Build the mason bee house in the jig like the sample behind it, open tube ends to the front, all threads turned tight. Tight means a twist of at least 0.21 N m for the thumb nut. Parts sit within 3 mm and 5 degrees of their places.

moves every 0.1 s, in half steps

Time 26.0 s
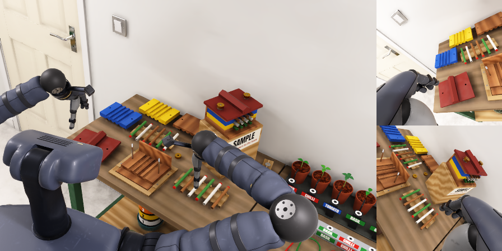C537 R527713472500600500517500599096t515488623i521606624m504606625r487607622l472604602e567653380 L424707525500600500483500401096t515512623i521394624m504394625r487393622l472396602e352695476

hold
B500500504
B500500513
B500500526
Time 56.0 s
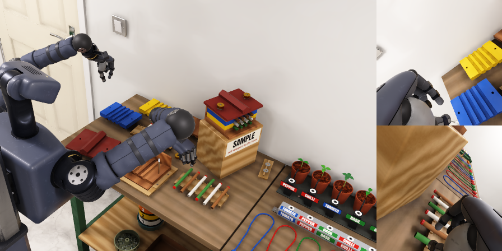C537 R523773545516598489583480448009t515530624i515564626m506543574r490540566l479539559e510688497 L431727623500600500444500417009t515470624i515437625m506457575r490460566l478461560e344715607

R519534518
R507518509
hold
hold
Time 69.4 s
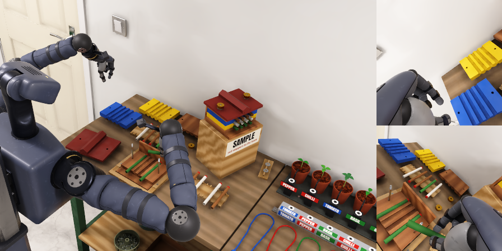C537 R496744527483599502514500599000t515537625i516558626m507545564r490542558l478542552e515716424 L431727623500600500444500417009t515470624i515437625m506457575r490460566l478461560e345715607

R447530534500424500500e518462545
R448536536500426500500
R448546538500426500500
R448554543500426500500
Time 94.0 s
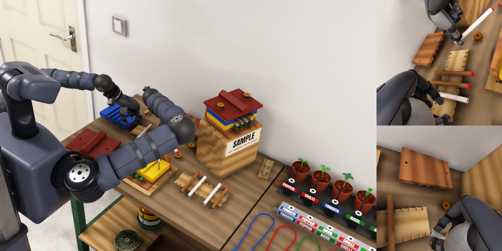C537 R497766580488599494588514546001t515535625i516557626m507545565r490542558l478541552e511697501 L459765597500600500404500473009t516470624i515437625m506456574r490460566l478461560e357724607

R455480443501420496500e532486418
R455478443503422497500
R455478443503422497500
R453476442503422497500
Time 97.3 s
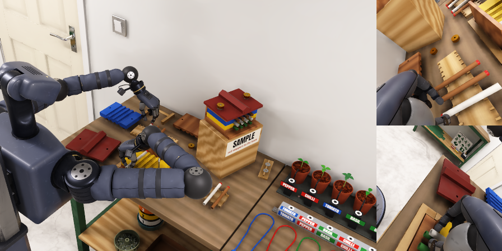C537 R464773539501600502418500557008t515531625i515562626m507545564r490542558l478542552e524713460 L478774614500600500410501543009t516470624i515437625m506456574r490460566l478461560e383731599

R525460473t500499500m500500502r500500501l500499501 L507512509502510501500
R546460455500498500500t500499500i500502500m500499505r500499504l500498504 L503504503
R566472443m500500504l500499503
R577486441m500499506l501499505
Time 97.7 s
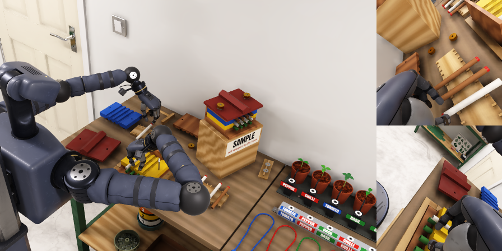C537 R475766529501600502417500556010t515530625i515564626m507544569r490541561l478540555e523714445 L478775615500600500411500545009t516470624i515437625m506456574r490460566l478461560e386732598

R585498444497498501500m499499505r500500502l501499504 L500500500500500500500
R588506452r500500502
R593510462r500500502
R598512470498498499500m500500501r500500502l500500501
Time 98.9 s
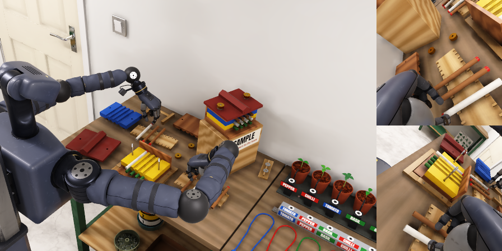C537 R530774523500600500416500554009t515529625i515564626m506543574r490541566l478539559e522717441 L478775615500600500411500545009t516470624i515437625m506456574r490460566l478461560e386732598

R513512505
hold
hold
hold
R497506501500498500500
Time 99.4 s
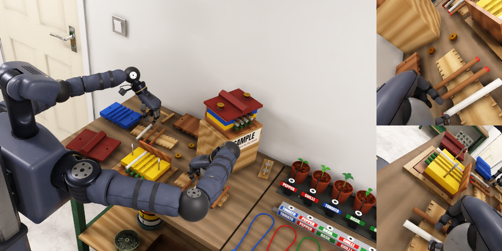C537 R531775523500600500416500554009t515529625i515564626m506543574r490541566l478539559e522718442 L478775615500600500411500545009t516470624i515437625m506456574r490460566l478461560e386732598

R496514500
R496520500
R498522499
R500520500
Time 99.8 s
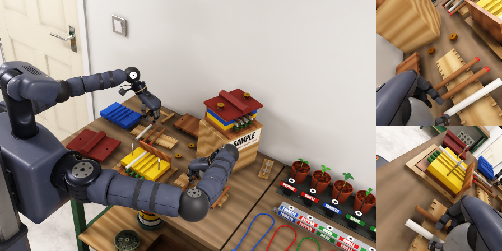C537 R530779523500600500415500553009t515529625i515564626m506543574r490541566l478539559e522719443 L478775615500600500411500545009t516470624i515437625m506456574r490460566l478461560e386732598

R500514500498500499500
R499506502
R500502500
hold
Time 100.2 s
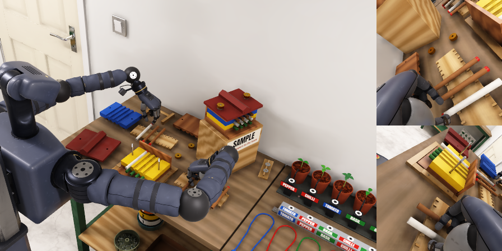C537 R530781523500600499415501553009t515529625i515564626m506543574r490541566l478539559e522719444 L478775615500600500411500545009t516470624i515437625m506456574r490460566l478461560e386732598

Rt500505500i501494500
Rt500506500i501493500
Rt500506500i501493500
Rt500506500i500493500
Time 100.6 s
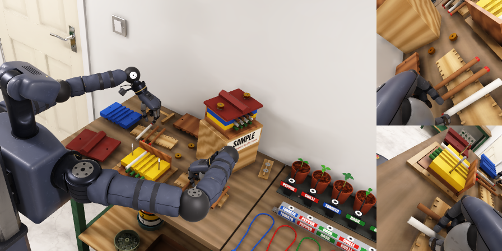C537 R531781523500600499415501553001t515534625i516558626m506543574r490541566l478539559e522719443 L478775615500600500411500545009t516470624i515437625m506456574r490460566l478461560e386732598

Rt500501499i500496499
Rt500505498i501493497m500500499r500500499l501500499
R498498499t501507497i502491496m500500497r500500497l501500497
R496484500t501509497
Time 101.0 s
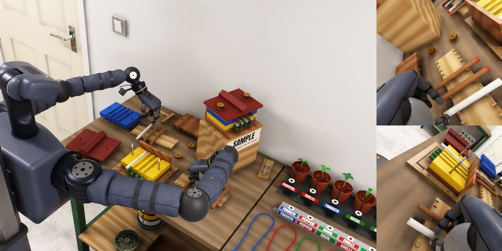C537 R530780523500600499415501553000t515535624i516556626m506543572r490541564l479539558e522719443 L478775615500600500411500545009t516470624i515437625m506456574r490460566l478461560e386732598

R489464500t501511497i501491497m500500497r500500497
R473442503m500500497r500500497l500500498
R456428503m500500497l500500498e494482483
R440424506500502500500t501509498i502490497m500500497r500500497l500501498e494478483
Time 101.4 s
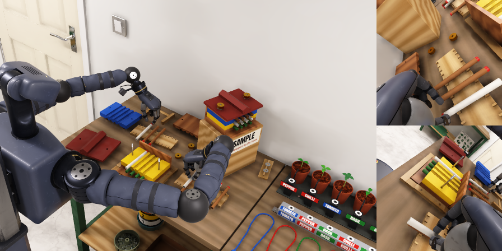C537 R524768524501600500415501553000t515536624i516556626m506543568r490540561l479539555e522717441 L478775615500600500411500545009t516470624i515437625m506456574r490460566l478461560e386732598

R429428508
R420434513m500500497r500500497l500501498
R415442516500502500500
R409456522
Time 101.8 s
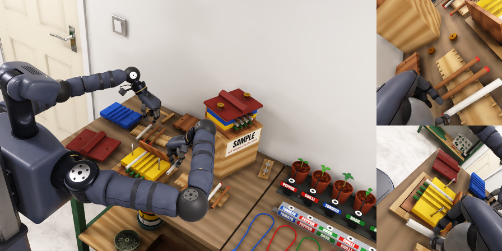C537 R506754527501600500416501554000t515536625i517556626m506543565r490540558l479540553e521714439 L478775615500600500411500545009t516470624i515437625m506456574r490460566l478461560e386732598

R404470529m500501499r499501499l500501499
R404492535501502503500
R408512541e508486541
R415532545499502502500e509482550
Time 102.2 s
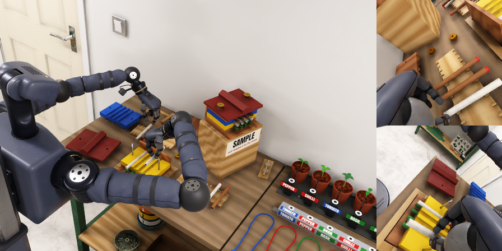C537 R486754534501600500417501555000t515536625i517556626m506544565r490541558l478541552e522711445 L478775615500600500411500545009t516470624i515437625m506456574r490460566l478461560e386732598

R423548546500502500500
R437558543
R453562534502502501500
R475554521
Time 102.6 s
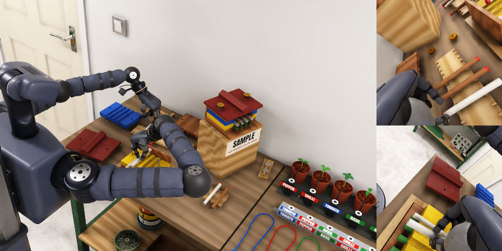C537 R474766543501600499417501556000t515536625i517556626m506544565r490541558l478541552e524710458 L478775615500600500411500545009t516470624i515437625m506456574r490460566l478461560e386732598

R488538508
R497520503
L498500499
hold
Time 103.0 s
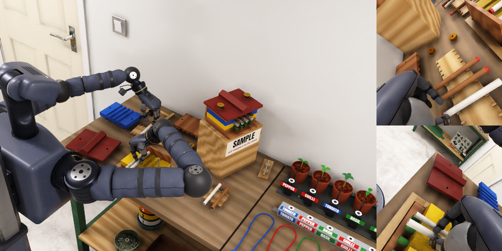C537 R473770543500600500418501557000t515536625i517556626m506544565r490541558l478541552e524712460 L478775615500600500411500545009t516470624i515437625m506456574r490460566l478461560e386732598

R500500500
hold
R501502503500504500500
R500504504502510501500
R502508505503510499500
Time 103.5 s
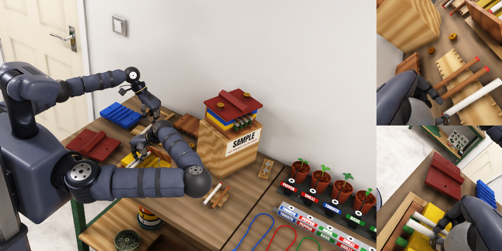C537 R473770544500600501420500560000t515536625i517556626m506544565r490541558l478541552e524712459 L478775615500600500411500545009t516470624i515437625m506456574r490460566l478461560e386732598

R503510503501506498500
R503510503500504500500
R501510503t501507498i500493498r500501500
R501506503t500502499i500498499
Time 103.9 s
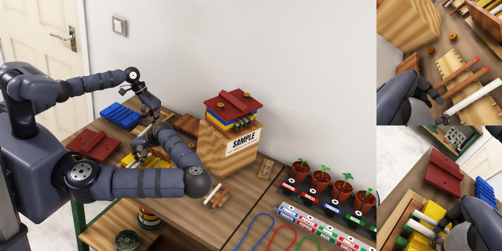C537 R474773545501600501422500562000t515536625i516556626m506544565r490542558l478541552e524713459 L478775615500600500411500545009t516470624i515437625m506456574r490460566l478461560e386732598

Rt500499500i500501500r500499500
Rt500498500i500502500r500499500
Rt500497500i500503500
Rt500496500i500504500
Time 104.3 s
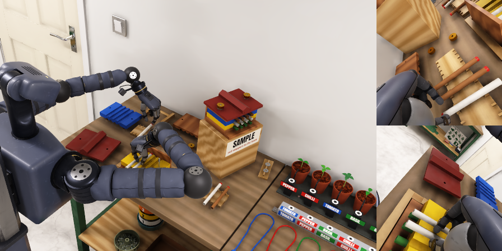C537 R474773545501600501422500562004t515533625i516558626m506544565r490541558l478541552e524713460 L478775615500600500411500545009t516470624i515437625m506456574r490460566l478461560e386732598

Rt500498500i499505500m500498503r500500502l500499502
Rm500498504r500498503l501497503
Rm500498505r500499506l501498504
Ri499501500m500501506l501498503
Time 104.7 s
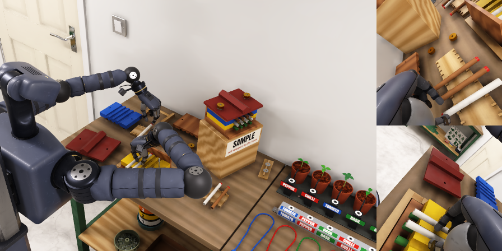C537 R474773545501600501422500562006t515531625i516562626m506542569r490539562l479539556e524713460 L478775615500600500411500545009t516470624i515437625m506456574r490460566l478461560e386732598

Rl500500502
Ri500500499m500501504r500500502l500500502
R501498498r500500502
R505486491l501500502
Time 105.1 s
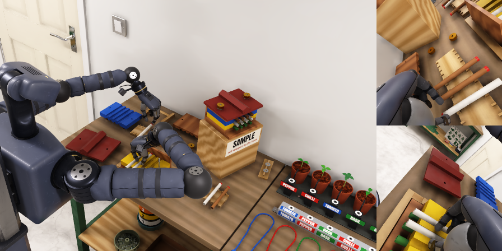C537 R474772544501600501422500562006t515531625i515561625m506543574r490540565l478539558e524713459 L478775615500600500411500545009t516470624i515437625m506456574r490460566l478461560e386732598

R511474481r500501501
R528470459500498500500e494494447
R542472439t500499500i499502501
R556478425500496500500
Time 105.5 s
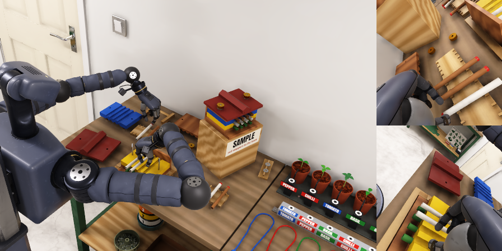C537 R481766535501600501421500561007t515531625i515563626m506543574r490540566l479539559e523712449 L478775615500600500411500545009t516470624i515437625m506456574r490460566l478461560e386732598

R563486421i500502500
R571492424498496499500
R575494430
R579496435497496501500
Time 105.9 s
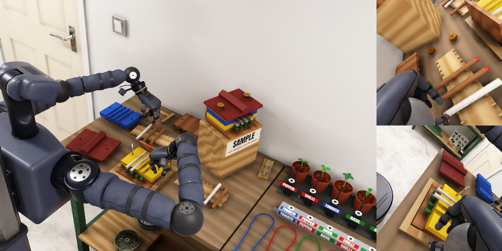C537 R496764519501600501419500559008t515530625i515563625m506543574r490540566l479539559e518718430 L478775615500600500411500545009t516470624i515437625m506456574r490460566l478461560e386732598

R585498442497496501500
R594500454498496499500
R598500466498496499500
R601500482498496499500
